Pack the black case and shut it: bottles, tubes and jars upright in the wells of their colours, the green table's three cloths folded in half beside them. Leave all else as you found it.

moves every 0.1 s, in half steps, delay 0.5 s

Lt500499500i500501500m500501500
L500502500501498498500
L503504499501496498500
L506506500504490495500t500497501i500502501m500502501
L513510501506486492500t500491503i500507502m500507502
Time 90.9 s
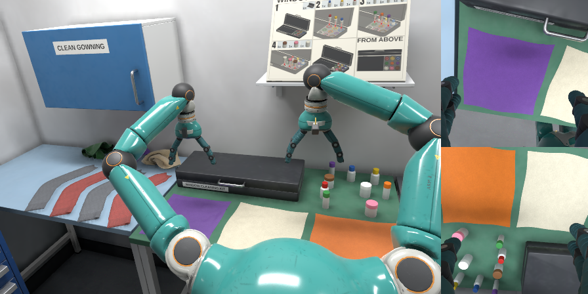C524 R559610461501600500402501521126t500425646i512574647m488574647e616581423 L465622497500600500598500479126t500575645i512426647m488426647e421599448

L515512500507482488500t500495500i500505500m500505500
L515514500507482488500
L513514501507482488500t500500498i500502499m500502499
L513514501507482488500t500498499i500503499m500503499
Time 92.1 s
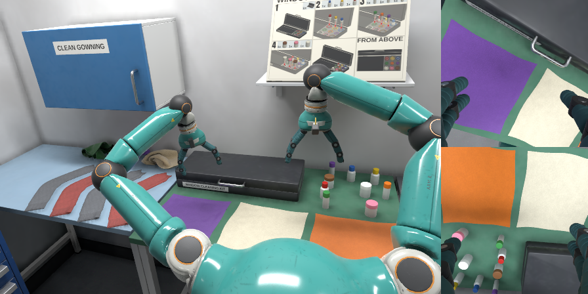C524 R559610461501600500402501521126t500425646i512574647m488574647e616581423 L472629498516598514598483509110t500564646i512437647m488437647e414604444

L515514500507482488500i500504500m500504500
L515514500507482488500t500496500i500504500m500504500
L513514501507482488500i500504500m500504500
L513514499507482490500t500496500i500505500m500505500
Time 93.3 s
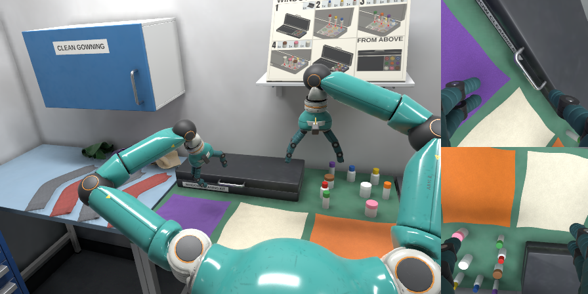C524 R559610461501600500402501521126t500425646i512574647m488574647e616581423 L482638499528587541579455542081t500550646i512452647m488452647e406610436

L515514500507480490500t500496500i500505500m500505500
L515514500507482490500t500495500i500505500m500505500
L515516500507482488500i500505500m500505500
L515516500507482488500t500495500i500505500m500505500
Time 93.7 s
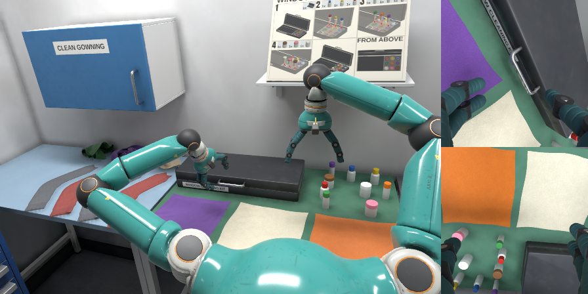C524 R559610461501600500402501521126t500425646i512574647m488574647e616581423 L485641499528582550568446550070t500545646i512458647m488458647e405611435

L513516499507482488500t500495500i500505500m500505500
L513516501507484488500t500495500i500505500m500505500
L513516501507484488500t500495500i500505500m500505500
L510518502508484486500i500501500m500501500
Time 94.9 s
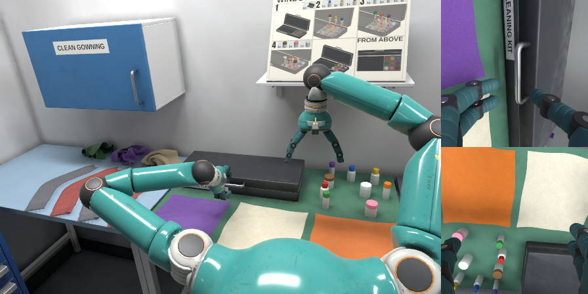C524 R559610461501600500402501521126t500425646i512574647m488574647e616581423 L493651501526563573527422557035t500527645i512474646m488474646e406614438

Li500498501m500498501
Li500497501m500497501
hold
L500500504
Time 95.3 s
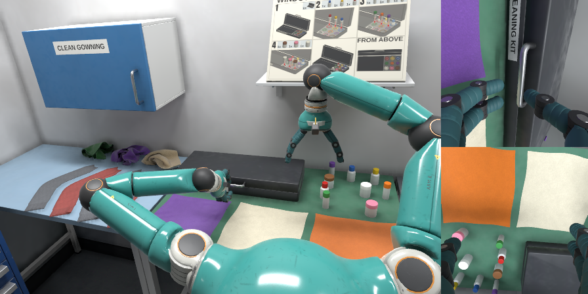C524 R559610461501600500402501521126t500425646i512574647m488574647e616581423 L493654502527559576520419556024t500520644i512479646m488479646e405615438

L501500507
L501502513
L501502522t500499500i500501500m500501500
L502504527
L504508526
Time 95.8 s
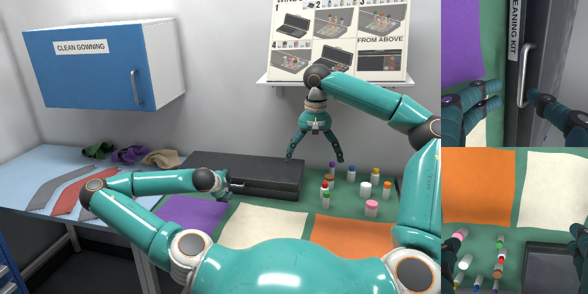C524 R559610461501600500402501521126t500425646i512574647m488574647e616581423 L493654502527559576520419556029t500523646i512477646m488477646e405615438

L506512522t500497499i500501500m500501500
L507516520t500494498i500504499m500504499
L506514518t500498500i500501500m500501500
L504508510t500492498i500506499m500506499
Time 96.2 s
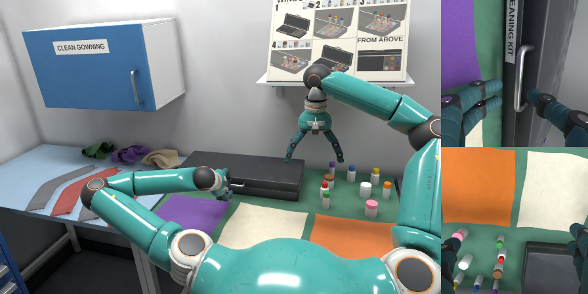C524 R559610461501600500402501521126t500425646i512574647m488574647e616581423 L493654505527559576520419556029t500523646i512477646m488477646e406615439

L502504505t500499501i500503501m500503501
L501502503t500496499i500504499m500504499
L501502503t500489496i500509497m500509497
Lt500498500i500502500m500502500
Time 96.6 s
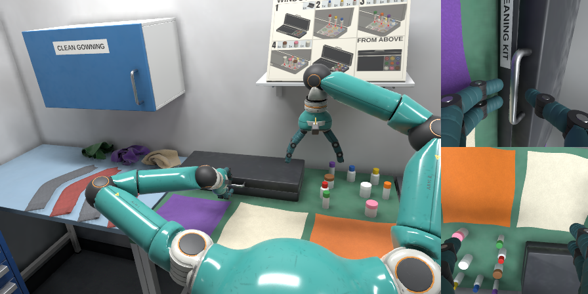C524 R559610461501600500402501521126t500425646i512574647m488574647e616581423 L494657510527559576520419556024t500520645i512479646m488479646e408616442

Lt500505502i500498501m500498501
Lt500507503i500496502m500496502
Li500498501m500498501
Lt500501501
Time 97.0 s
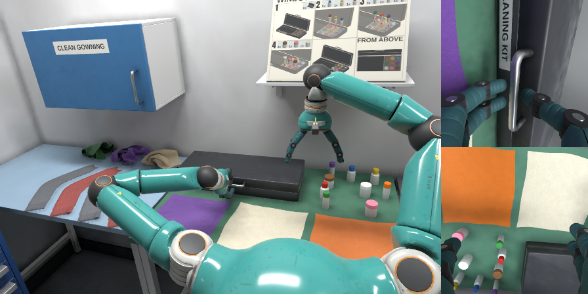C524 R559610461501600500402501521126t500425646i512574647m488574647e616581423 L495658512527559576520419556014t500515644i512484646m488484646e409616443

hold
hold
Lt500494499i500505500m500505500
hold
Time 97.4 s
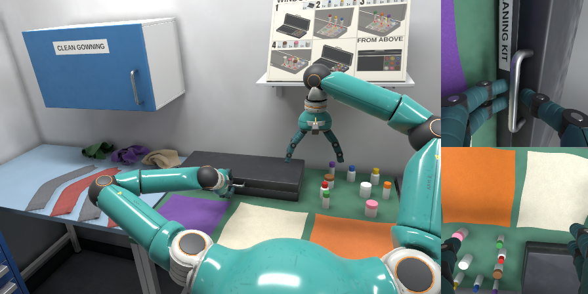C524 R559610461501600500402501521126t500425646i512574647m488574647e616581423 L495658512527559576520419556014t500516645i512485646m488485646e409616443

Lt500494500i500505500m500505500
Lt500495500i500505500m500505500
Lt500495500i500505500m500505500
Lt500500499i500505500m500505500
Lt500495497i500504498m500504498
Lt500487493i500509495m500509495
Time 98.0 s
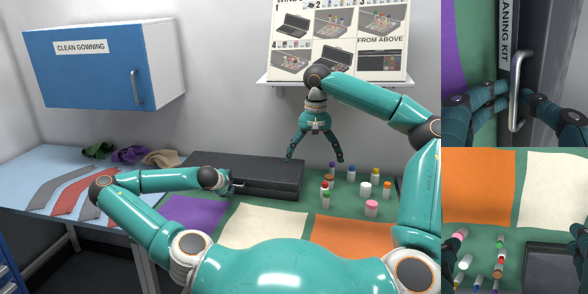C524 R559610461501600500402501521126t500425646i512574647m488574647e616581423 L495658512527559576520419556006t500512645i512488647m488488647e409616443

Lt500479490i500514493m500514493
Lt500479490i500514493m500515493
Lt500481490
Li500514493
Lm500514493
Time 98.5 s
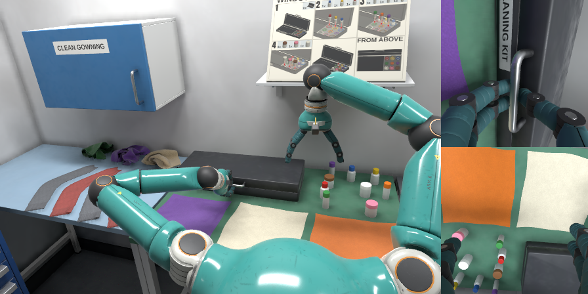C524 R559610461501600500402501521126t500425646i512574647m488574647e616581423 L495658512527559576520419556001t500510645i512492646m488492646e409616444

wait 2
L498492495
L500486496
L501474498500500500500
L500460500499500502500
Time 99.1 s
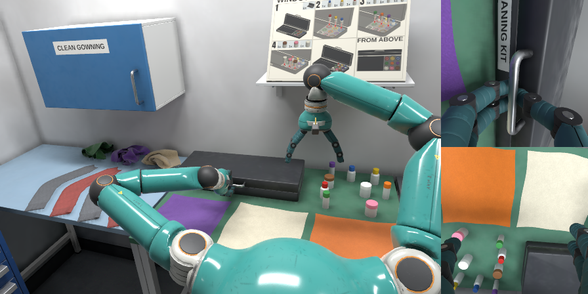C524 R559610461501600500402501521126t500425646i512574647m488574647e616581423 L495658513527559576520419556000t500506644i512494645m488493646e409616444

L501450503499500502500t500485492i500515493m500516492
L501450503498500499500
L499450502498500499500
L498450504499500502500
L500448506e507480499
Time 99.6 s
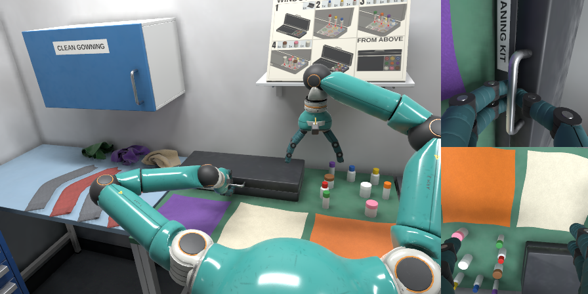C524 R559610461501600500402501521126t500425646i512574647m488574647e616581423 L496657513527560575520420557000t500505644i512493646m488492646e409616444

L501450507500500500500
L500454504500500500500
L498460504500500500500
L499466502
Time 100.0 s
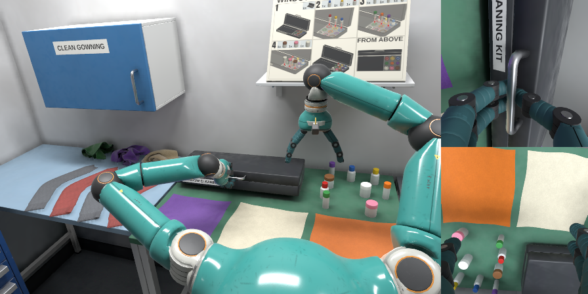C524 R559610461501600500402501521126t500425646i512574647m488574647e616581423 L496649515526563573521422559000t500505644i512493646m488492646e411613445

L498472499
hold
hold
Lt500487493i500516492m500517492
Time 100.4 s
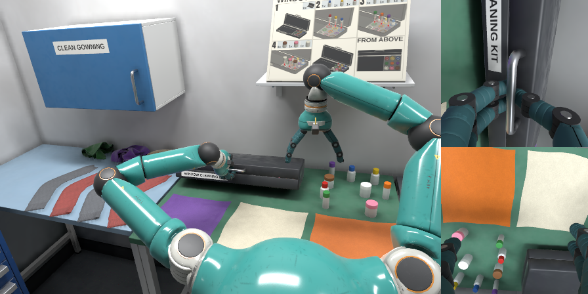C524 R559610461501600500402501521126t500425646i512574647m488574647e616581423 L497643517526565572522424561000t500504644i512493646m488492646e413611446

hold
R499500497
R495502502503496499500 L496484494
R491506507506492496500 L496486494
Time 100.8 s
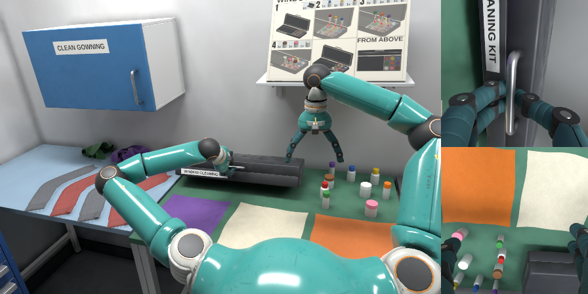C524 R559610461501600500402501521126t500425646i512574647m488574647e616581423 L497641518526565571522424561000t500504644i512493646m488492646e413610447

R480516516511486494500t500504501i500497501m500497501 L497488492
R473522523517480492500t500502500i500498500m500498500 L496492490
R471524527517476490500t500503501i500497501m500497501 L496496490
R471526527519476491500t500500499i500499499m500499499 L496496490
R471526527519476491500t500503501i500499501m500499501 L496496490503500499500
R471524527519476491500t500500499i500500499m500500499 L496496490
R471524527519476491500t500503501i500498501m500498501e483502510 L496496490503500497500
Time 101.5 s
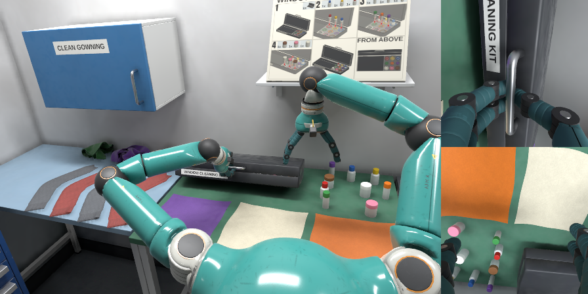C524 R557612464503600504401503515126t500426646i512573647m488573647e615581424 L497642518526565572522424561000t500504644i512493646m488493646e413611446

R471526527517476490500t500500499i500499499m500499499e483502510 L496496490t500489494m500517491
R471526527517476490500t500503501i500498501m500498501e486514518 L496496490
R473526528519476491500t500500499i500499499m500499499e489526526 L498498490
R473526528518478493500t500503500i500498500m500498500 L498498490504500500500
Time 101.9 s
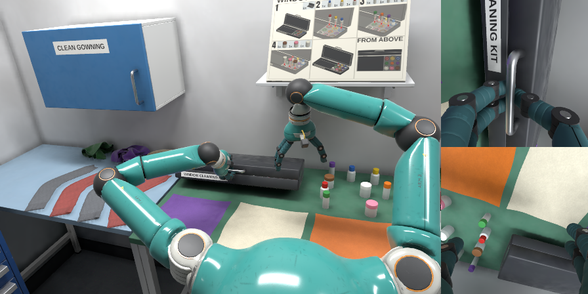C524 R550619471509597521401510495124t500429646i512571647m488571647e610583428 L497645516526565572522424561000t500503644i512493646m488493646e412612446

R471526527518476493500t500500499i500499499m500499499 L497496492
R473526528519476491500t500503501i500498501m500498501 L497498492
R473526528517478490500t500499500i500501500m500501500 L496494490
R473526528517476490500t500503501i500498501m500498501e488522519 L496494490
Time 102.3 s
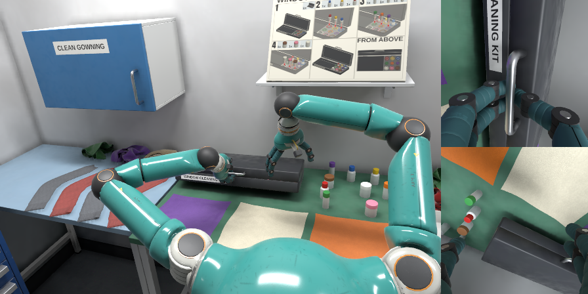C524 R543625478511593535404519479121t500431646i512569647m488569647e606586432 L496647515526564572521423560000t500503644i512493646m488493646e411612445

R473526528519476491500t500500499i500499499m500499499 L496496490
R473526528519476491500t500503500i500498500m500498500 L496500490503500499500
R471526527519476491500t500500499i500500499m500500499 L496498490
R473528528520478489500t500502500i500499500m500499500 L496498490503500499500
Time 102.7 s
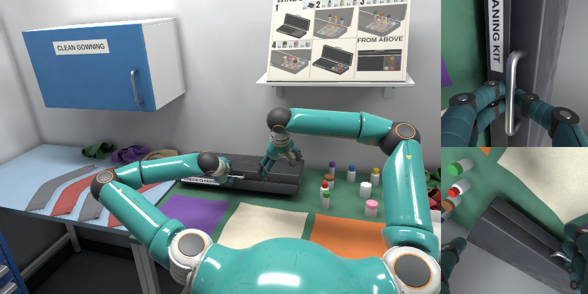C524 R537631485509586550411530465117t500433646i512567647m488567647e603589435 L496650514526563573521422559000t500503644i512493646m488493646e410613444

R475530528518480488500t500506501i500496501m500496501 L495498491
R477532529519482486500t500501500i500499500m500499500 L495500491503500499500
R479534528521484485500t500504501i500497501m500497501 L497500492
R480536526522486483500t500498500i500501500m500501500 L497498492503500499500
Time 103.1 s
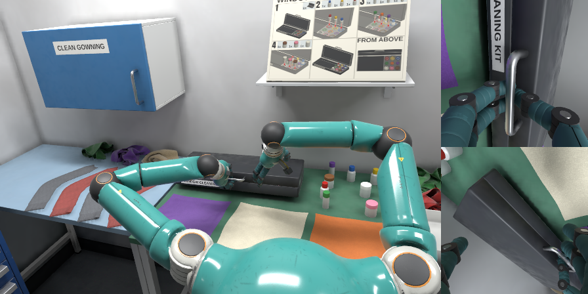C524 R532636491506579561420540455114t500434646i512565647m488565647e602593438 L496652513526563574521422559000t500503644i512493646m488493646e410614444

R484538523523490482500t500503500i500498500m500498500 L497498492
R488534519520492484500t500499499i500501499m500501499e472510510 L497498492503500499500
R491526516514494487500t500504500i500497500m500497500 L497496492
R493514510510498491500t500497499i500501499m500501499 L496494494
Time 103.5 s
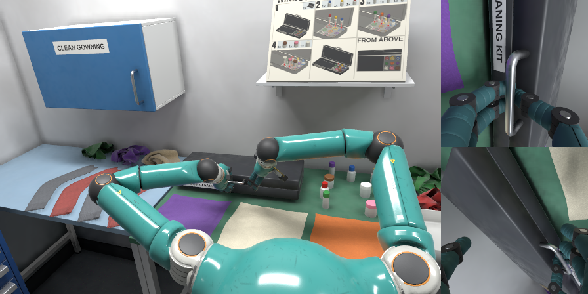C524 R526643499502569572432554450108t500438646i512563648m488563648e599597441 L495654512526562574521421558000t500503644i512493646m488493646e409615443

R496510505506498496500 L496492494
Lt500490494i500516491
R501500498501500498500 L498488495
Rt500499500
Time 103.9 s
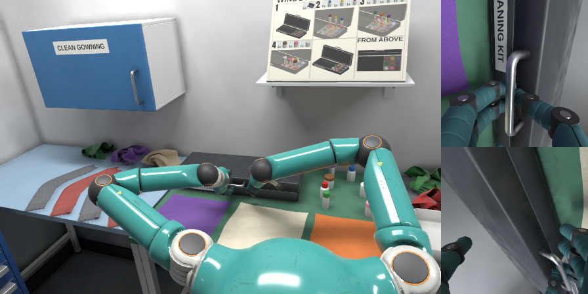C524 R522651505504555583445571455107t500439646i512562647m488562647e592600444 L495657511526561575520421557000t500503644i512494646m488493646e409615443

hold
hold
hold
R500496496
